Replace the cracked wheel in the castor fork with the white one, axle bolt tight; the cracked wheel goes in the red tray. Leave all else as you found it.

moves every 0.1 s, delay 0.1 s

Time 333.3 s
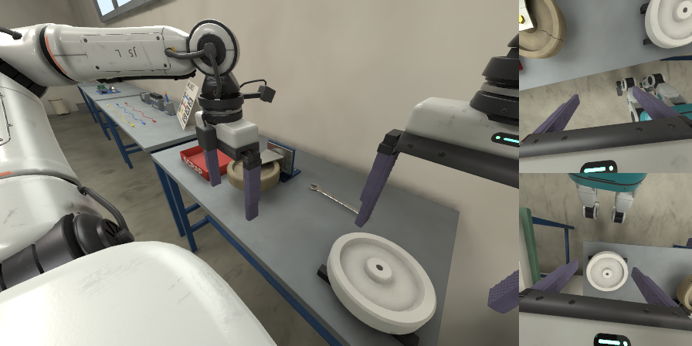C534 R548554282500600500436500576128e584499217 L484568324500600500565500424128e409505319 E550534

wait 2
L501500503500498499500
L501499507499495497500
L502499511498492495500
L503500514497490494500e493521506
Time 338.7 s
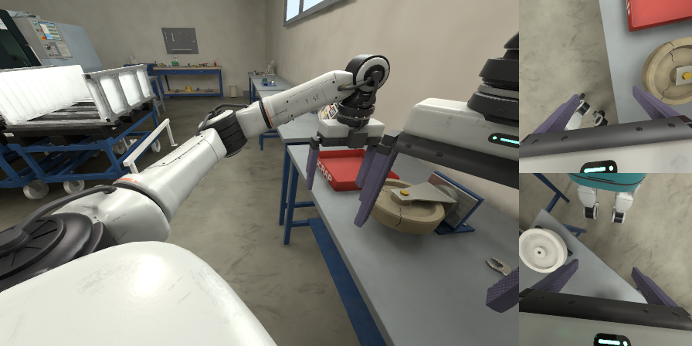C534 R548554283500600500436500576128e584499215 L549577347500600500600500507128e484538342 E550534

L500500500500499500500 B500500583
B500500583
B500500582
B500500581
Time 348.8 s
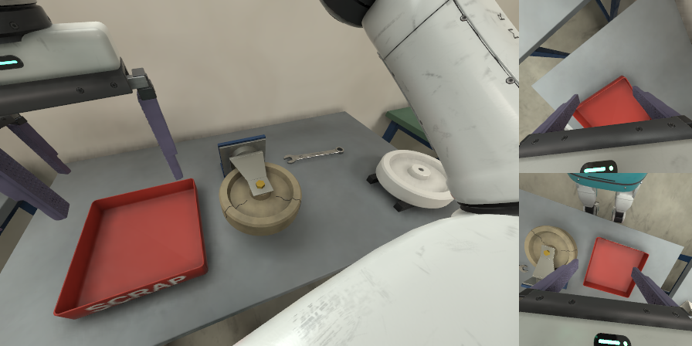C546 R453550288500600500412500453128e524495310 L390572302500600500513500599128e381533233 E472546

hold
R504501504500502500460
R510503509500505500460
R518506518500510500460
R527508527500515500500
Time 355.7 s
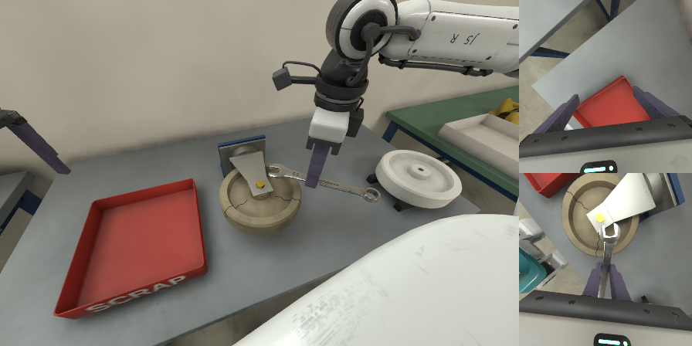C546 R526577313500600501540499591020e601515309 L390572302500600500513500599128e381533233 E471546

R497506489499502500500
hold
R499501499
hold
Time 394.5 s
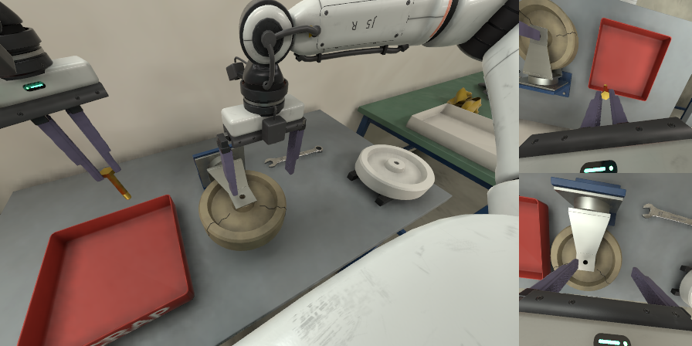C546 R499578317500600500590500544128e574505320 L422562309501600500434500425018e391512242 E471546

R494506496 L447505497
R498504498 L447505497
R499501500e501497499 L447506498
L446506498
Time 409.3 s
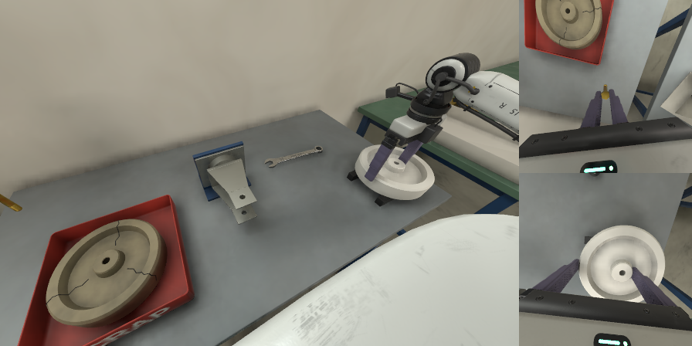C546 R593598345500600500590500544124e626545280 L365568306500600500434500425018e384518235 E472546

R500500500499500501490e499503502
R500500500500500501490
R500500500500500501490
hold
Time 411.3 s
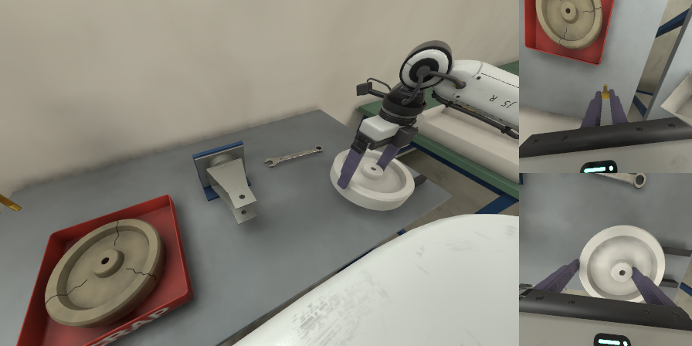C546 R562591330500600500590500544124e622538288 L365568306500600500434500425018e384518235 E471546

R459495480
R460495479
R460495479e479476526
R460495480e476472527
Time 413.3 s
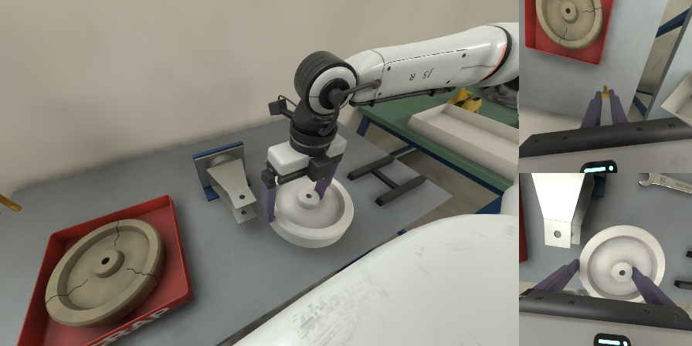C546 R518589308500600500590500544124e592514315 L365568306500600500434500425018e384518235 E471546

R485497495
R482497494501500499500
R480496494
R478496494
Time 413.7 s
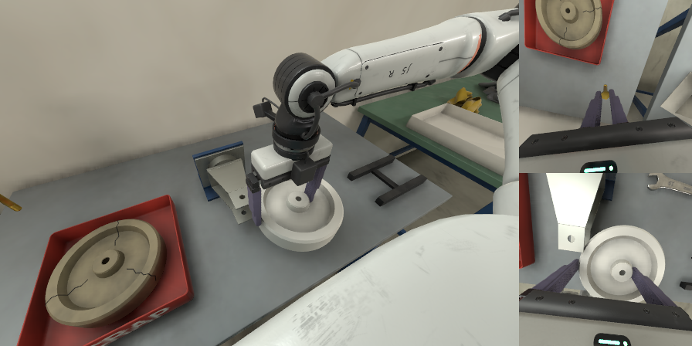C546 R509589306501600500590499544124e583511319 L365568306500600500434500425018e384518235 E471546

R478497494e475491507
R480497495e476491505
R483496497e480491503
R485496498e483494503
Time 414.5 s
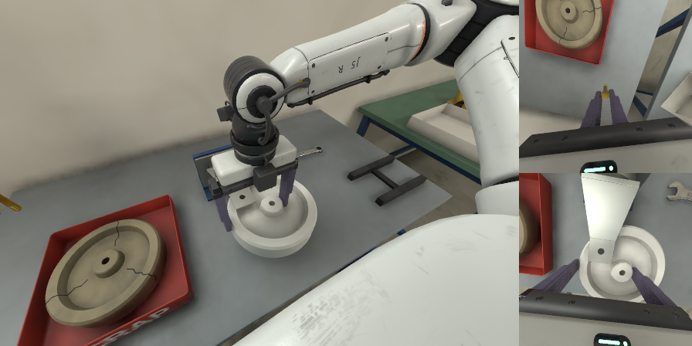C546 R496589304500600500590500544124e568507322 L365568306500600500434500425018e384518235 E471546

Re498498500
R500497500
hold
hold
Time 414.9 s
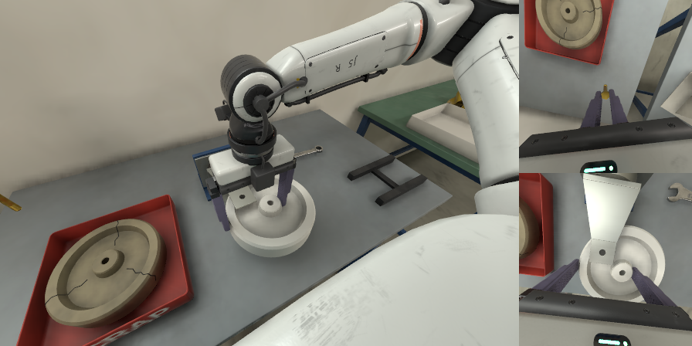C546 R496589304500600500590500544124e567507322 L365568306500600500434500425018e384518235 E471546

hold
R499497500
R497497500
R496497500
R495496501
R495496501
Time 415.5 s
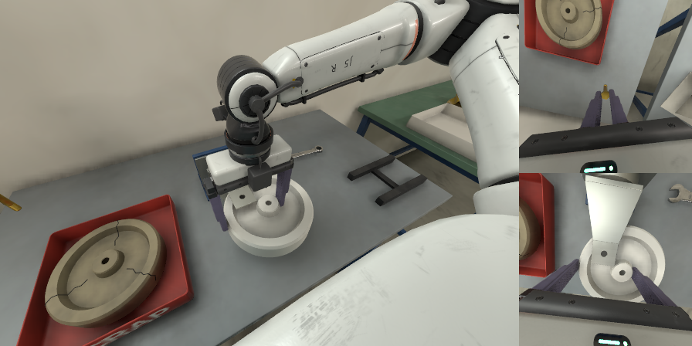C546 R495589304500600500590499544124e565507323 L365568306500600500434500425018e384518235 E472546

R495497501
R495497501
R495496501
R496496501
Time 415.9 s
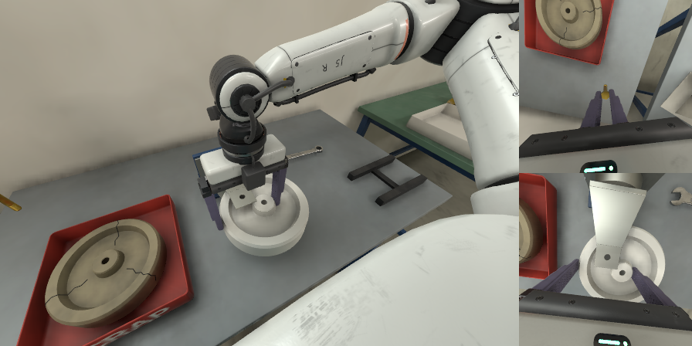C546 R492589305500600500590500544124e563507323 L365568306500600500434500425018e384518235 E471546

R496497501
R495497501
R495497501
R495496501
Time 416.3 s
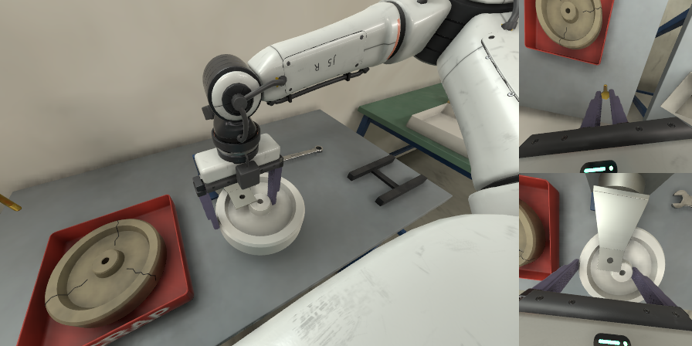C546 R490589305500600500590500544124e561507323 L365568306500600500434500425018e384518235 E471546

R495496501
R495496501
R496497501
R496497502
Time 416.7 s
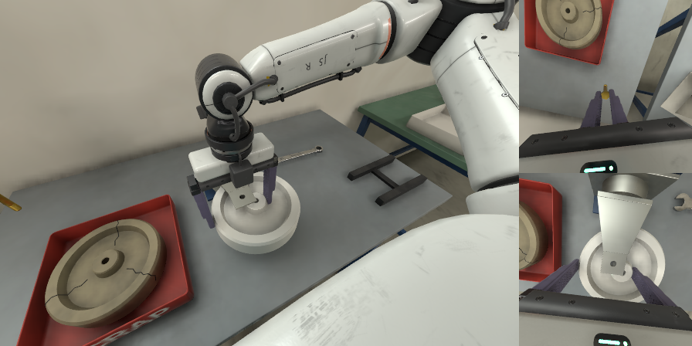C546 R487589306501600500590499544124e559507323 L365568306500600500434500425018e384518235 E471546

R495496502
R495496501e494495499
R495496500e494495499
R495496501e496497500
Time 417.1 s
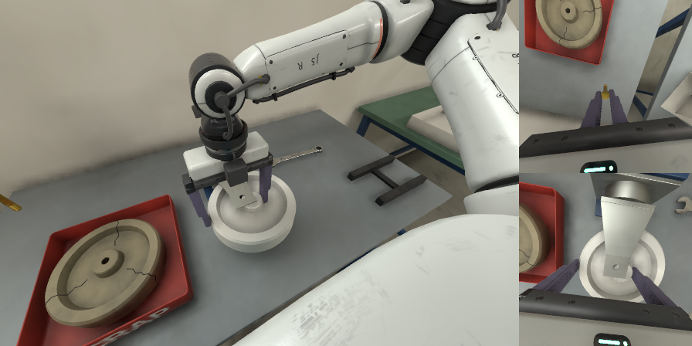C546 R485589306500600500590500544124e557507323 L365568306500600500434500425018e384518235 E472546

R495497502e495498500
R495497502e495498500
R496497501e495499500
R495496500e495497499
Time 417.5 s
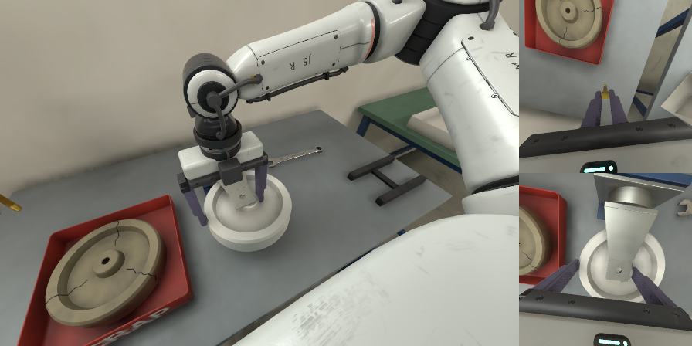C546 R483589307500600500590500544124e555507324 L365568306500600500434500425018e384518235 E471546

R495496501e495497499
R496496501e496498500
R497497501e496498500
R498497500e497497499
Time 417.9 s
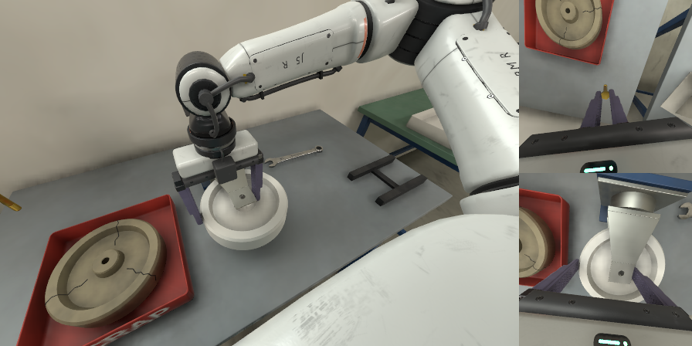C546 R481589308500600500590500544124e553508324 L365568306500600500434500425018e384518235 E471546

Re499497499
hold
hold
hold
hold
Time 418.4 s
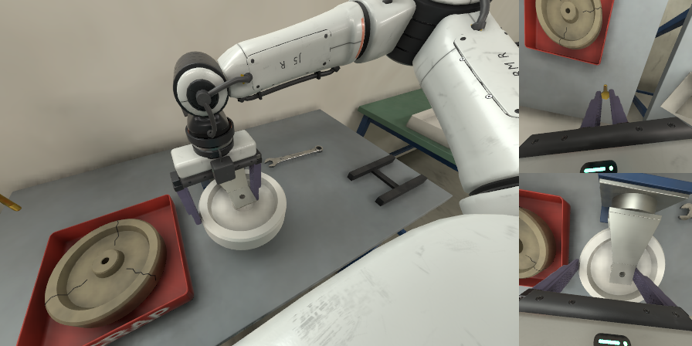C546 R481589307500600500590500544124e553507323 L365568306500600500434500425018e384518235 E471546

R500496499
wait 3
R500500499500500501515
hold
hold
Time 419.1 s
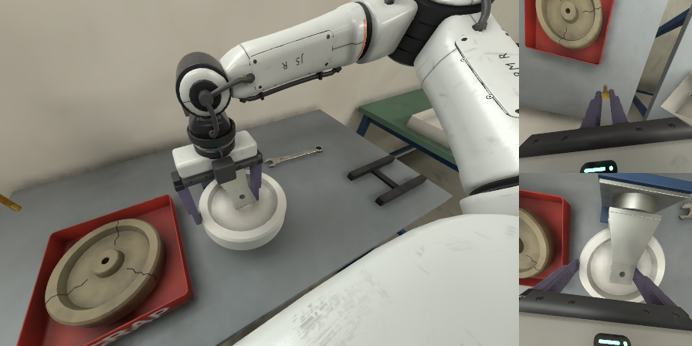C546 R481589308499600500590501545124e553508324 L365568306500600500434500425018e384518235 E471546

hold
hold
hold
hold
R500498500
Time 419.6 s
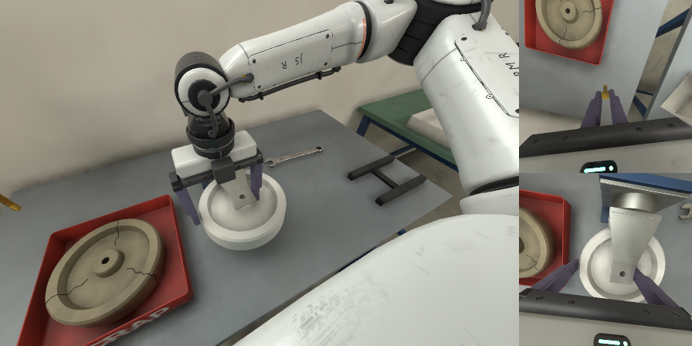C546 R481589307500600500590500544128e553507324 L365568306500600500434500425018e384518235 E471546

R500495500
R500489500
R501484501500499500460 L501499500
R505479507500496500460e509490496 L505499500
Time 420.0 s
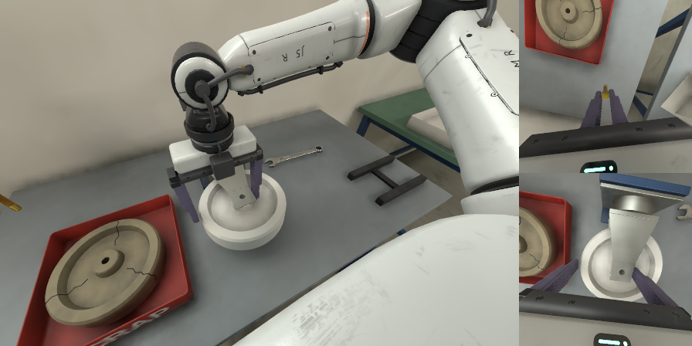C546 R481585308499600500589500545128e554506323 L365568306500600500434500425018e384518235 E471546

R510476515500492500460 L512498501
R519477527500484500460 L523497501
R526480538499477500460 L534496502
R531488545500473499461 L545495502
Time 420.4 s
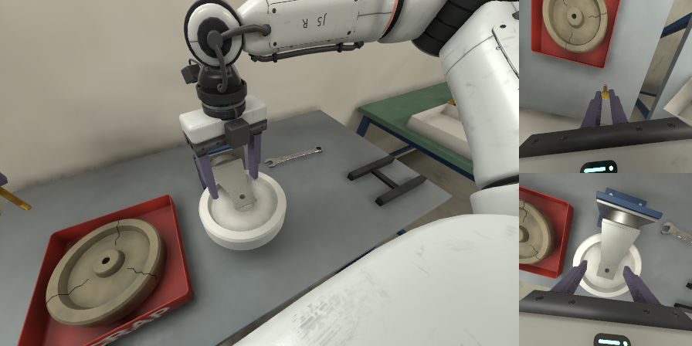C546 R488575319499600500577501564066e564506322 L375567307500600501434500425018e383518234 E472546

R533496549500470499500 L551494502
R533503550500470500500 L553494502
R533509549501470500500e523515499 L555494503
R532516548501470500500e519514499 L555494503
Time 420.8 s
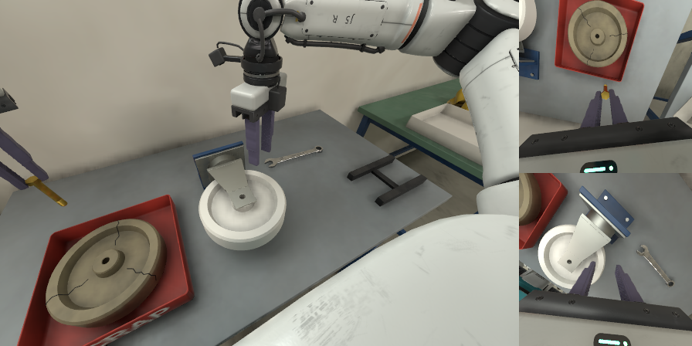C546 R505576343499600499535501594048e576513322 L401565308499600500434500425018e385516235 E471546

R531521547501471500500 L554494502
R530526546501472500500 L554494503
R529530545501473500500 L554494503
R527531542501475500500 L554494502
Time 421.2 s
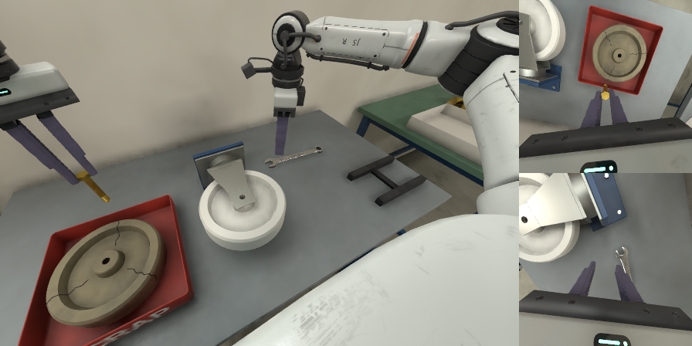C546 R518589363499600498495502600048e581521323 L425562309500600500434500425018e391513242 E471546

R524529538502477500500 L554494502e522489518
R520525531502481500500 L554494502
R515519524501485500500 L554494503
R510512516501490500500 L554494503
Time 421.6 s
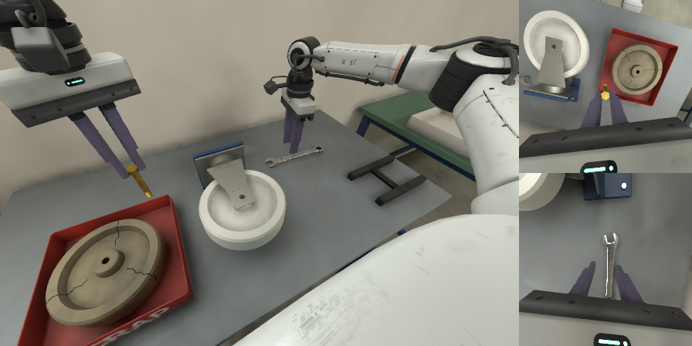C546 R526598375499600499470501595048e581527324 L446560309500600500434500425018e402508251 E471546

R505508510501494500500 L553494503
L553495502
R501501501 L553496502
L550499502
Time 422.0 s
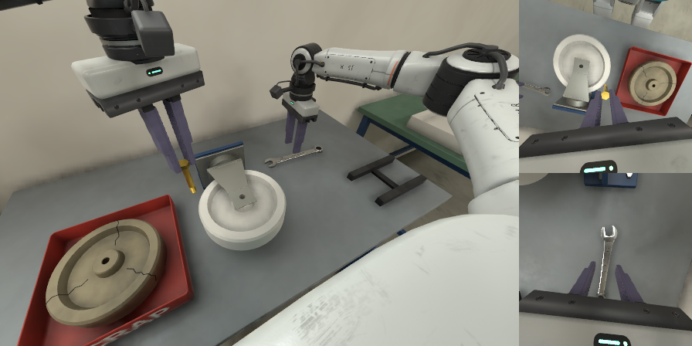C546 R528600377499600499465500594048e581528324 L470558310500600500434500425018e417505259 E471546

L545503502
L537505502
L528506502
L518506501
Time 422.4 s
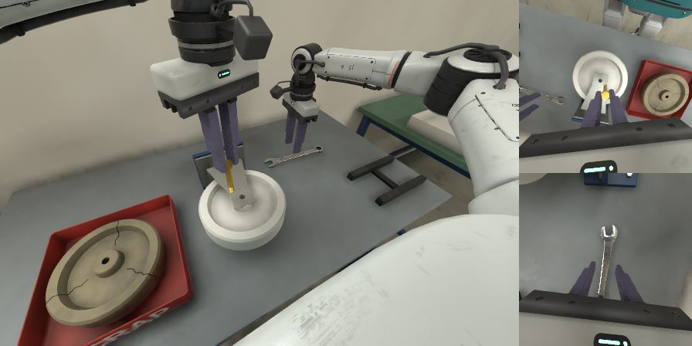C546 R528600377499600500465500594048e581528324 L486560311500600500434500425018e430505263 E471546

L510506500
hold
hold
hold
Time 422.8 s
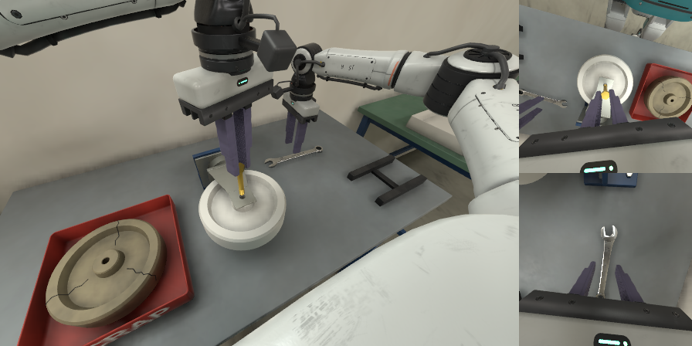C546 R528600377499600500465500594048e581528324 L489561311500600500434500425018e432506264 E471546

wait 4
R499500500
hold
hold
hold
L501501500
L501502501
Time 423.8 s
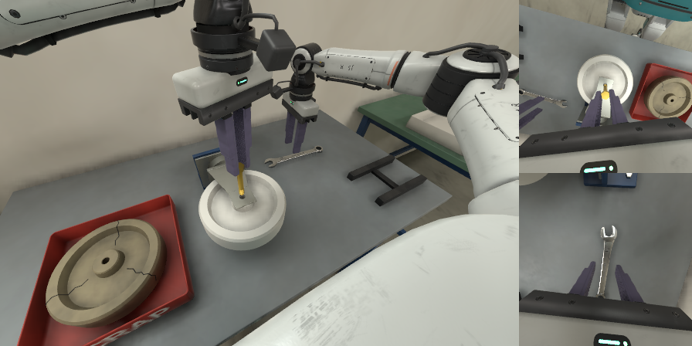C546 R527600377499600500465500594048e581528324 L489561311500600500434500425018e432506264 E471546

L500504501
L500504500
L500505500
L500505500
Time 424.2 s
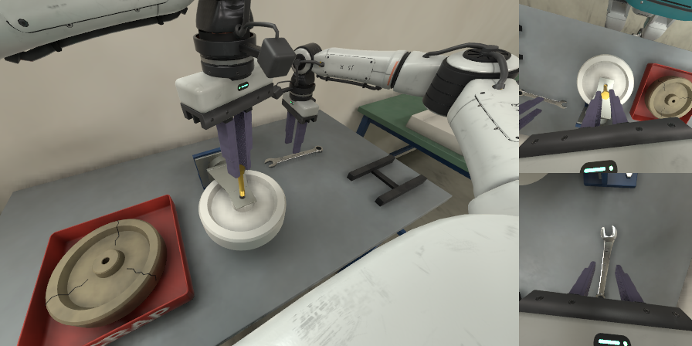C546 R527600377499600500465500594048e581528324 L489563312500600500434500425018e432507264 E471546

L500505500
L500505500
L500505500
L500505500
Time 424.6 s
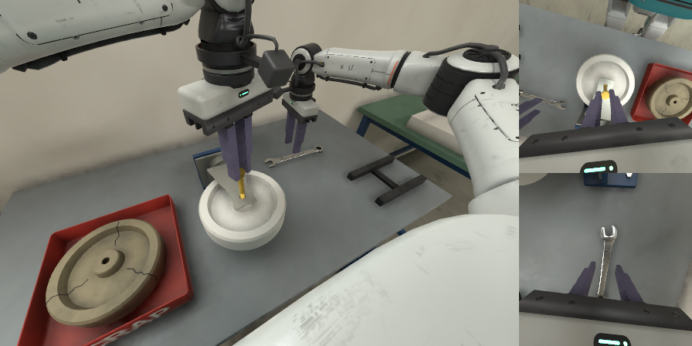C546 R527600377499600500465500594048e581528324 L489566311500600500434500425018e431508265 E471546

L500505500
L500505500
L500505500
L500504500
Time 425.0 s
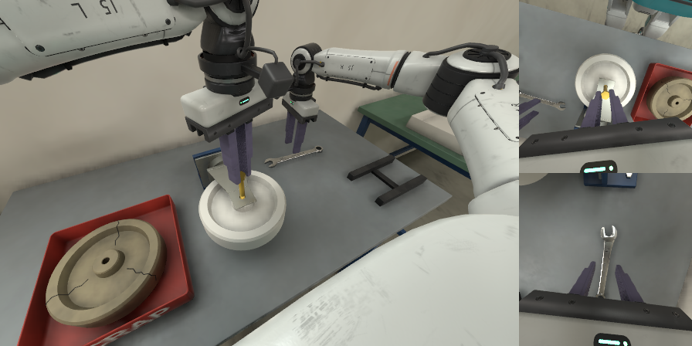C546 R527600377499600500465500594048e581528324 L489568312500600500434500425018e431509265 E471546

hold
hold
hold
L500502500
L500505500
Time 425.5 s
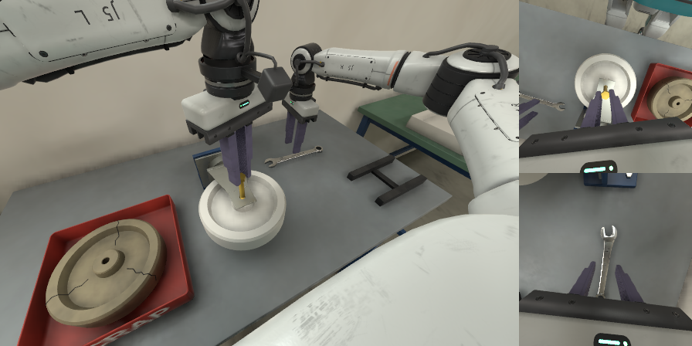C546 R527600377499600500465500594048e581528324 L489569312500600500434500425018e430509265 E471546

L500509500
L500512500
L500516500
L500518499
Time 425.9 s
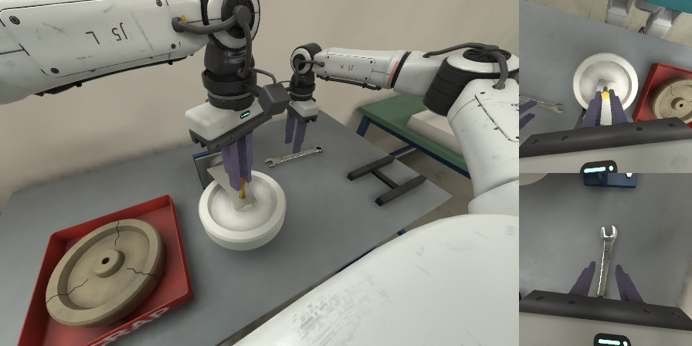C546 R527600377499600500465500594048e581528324 L489574312500600500434500425018e430512266 E471546

L500516499
L500513499
R500500500 L500511500
L500509500
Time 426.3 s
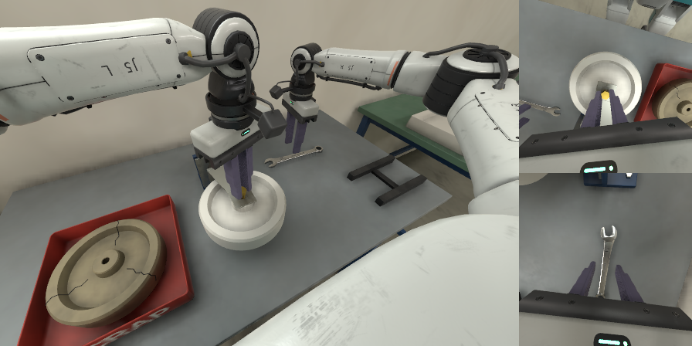C546 R527600377499600500465500594048e581528324 L489581312500600500434500425018e429515266 E471546

L500506499
L500503500
hold
L500504500
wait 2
L500504500500515500500
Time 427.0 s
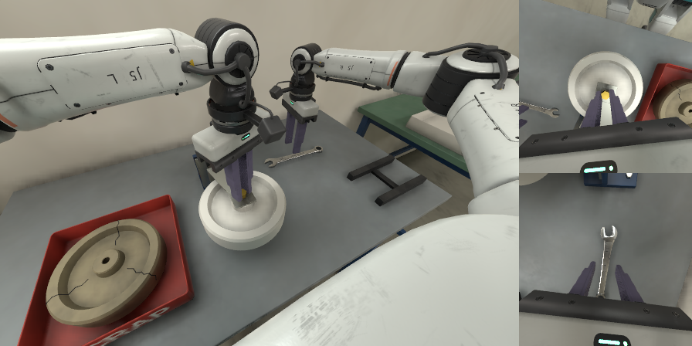C546 R527600377499600500465500594048e580528324 L489581312500600500434500425018e429515267 E471546

L500504500500531500500
L500504500500544500500
L500504500500554500500
L500504500500558500500
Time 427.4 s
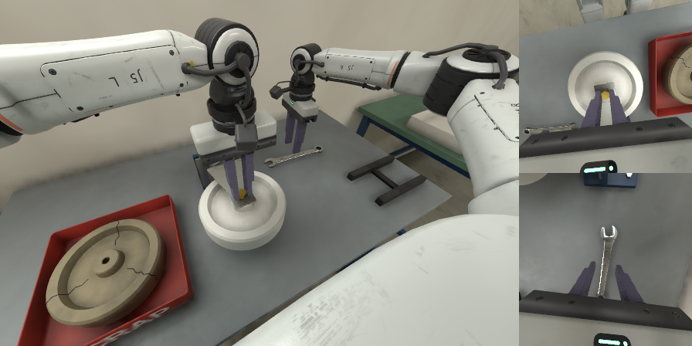C546 R527600377499600500465500594048e580528324 L489581312500600500402500478018e428517267 E471546

L500504500500558500500
L500503500500558500500
L500503500500558500500
L500503500500559500500
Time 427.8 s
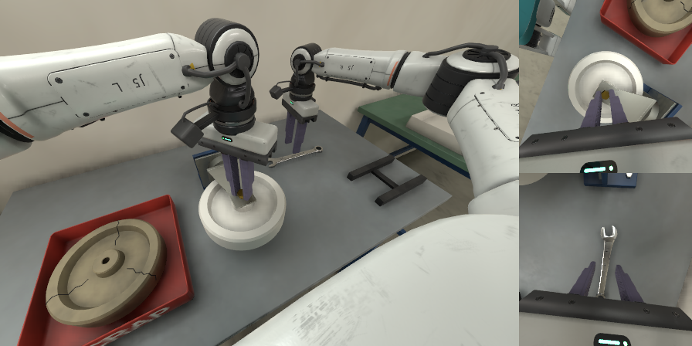C546 R527600377499600500465500594048e580528324 L489581312500600500421500561018e428520268 E471546

L500503500500559500500
L500503500500558500500
L500503500500558500500
L500503500500558500500
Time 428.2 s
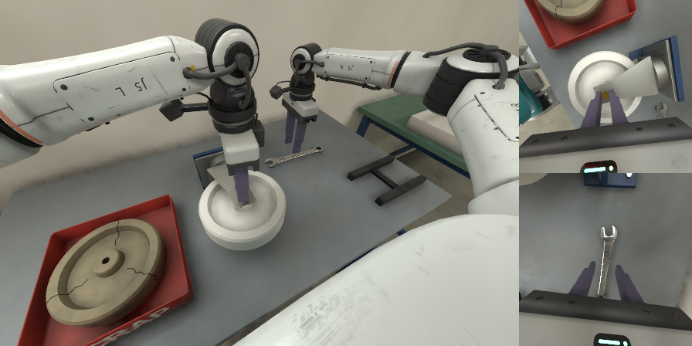C546 R527600377499600500465500594048e580528324 L489582312500600500508500600018e428522268 E471546

L500503500500558500500
L500503500500559500500
L500503500500559500500
L500503500500558500500
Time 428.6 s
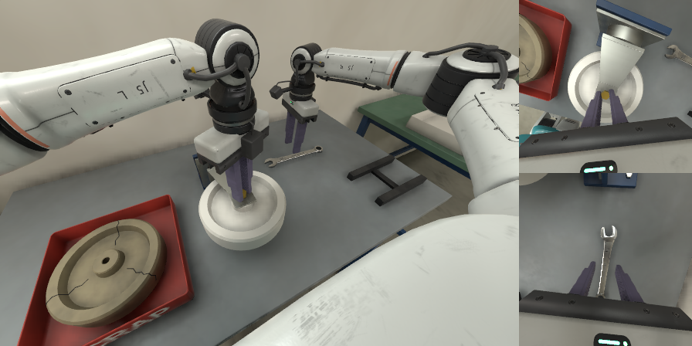C546 R527600377499600500465500594048e580528324 L489582312500600500575500566018e428524269 E471546

L500503500500558500500
L500503500500559500500
L500503500500557500500
L500503500500548500500
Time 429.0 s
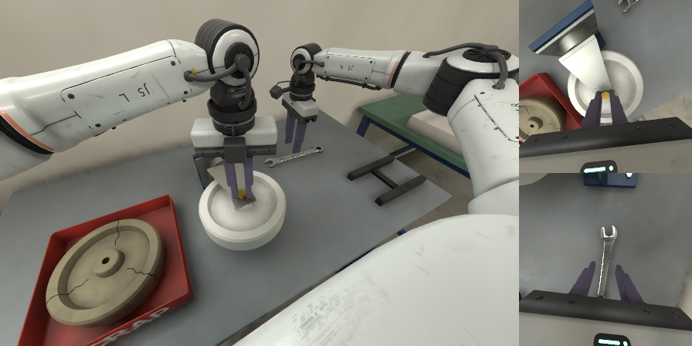C546 R527600377499600500465500594048e580528324 L489582312500600500599500485018e428526269 E471546

L500503500500537500514
L500503500500522500511
hold
hold
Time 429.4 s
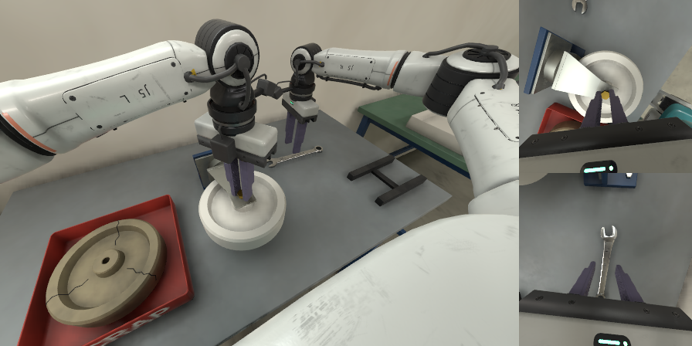C546 R527600377499600500465500594048e580528324 L489582311500600500587500452031e428526269 E471546

hold
hold
hold
hold
L500499501500479500500
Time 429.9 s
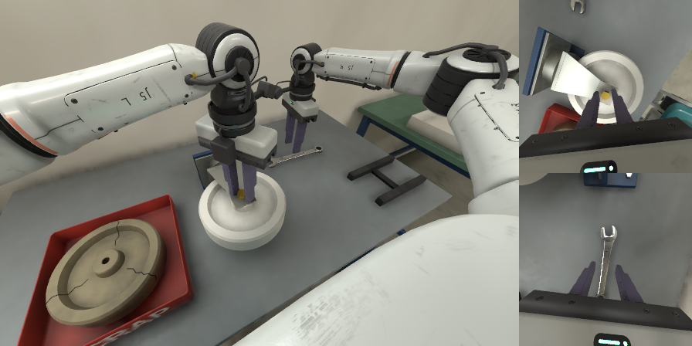C546 R527600377499600500465500594048e580528324 L489582311500600500589500455029e428526269 E471546

L500499500500457500500
L500500500500447500500
L500500500500443500500
L500500500500442500500
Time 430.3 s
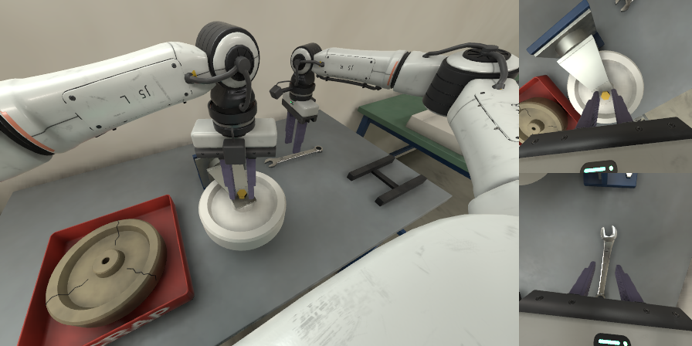C546 R527600377499600500465500594048e580528324 L489582312500600500597500524029e428525269 E471546

L500500500500442500500
L500500500500441500500
L500500500500441500500
L500500500500442500500
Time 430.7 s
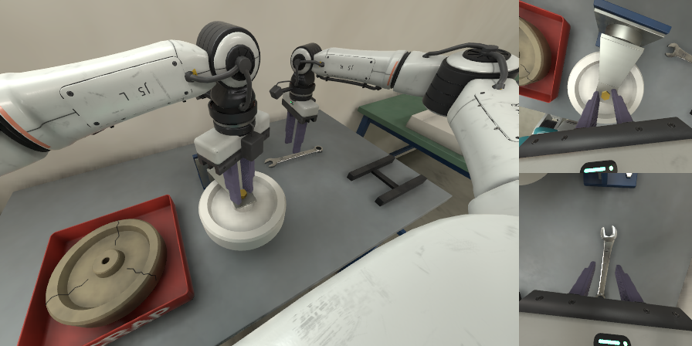C546 R527600377499600500465500594048e580528324 L489582312500600500542500591029e428523268 E471546

L500500500500442500500
L500500500501441500500
L500500500501441500500
L500500500500442499500
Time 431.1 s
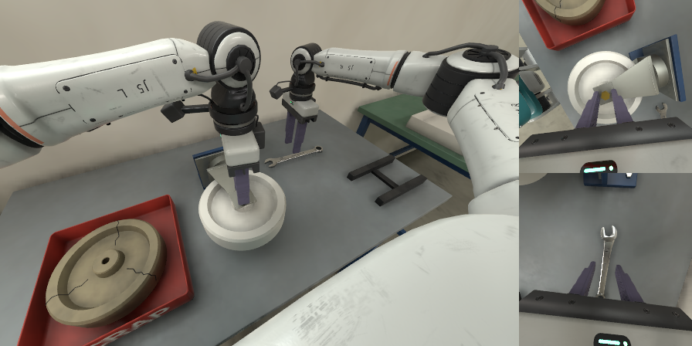C546 R527600377499600500465500594048e580528324 L489582311500600500446500584029e428521268 E471546

L500500500500442499500
L500500500500441500500
L500500500500441500500
L500500500500442500500
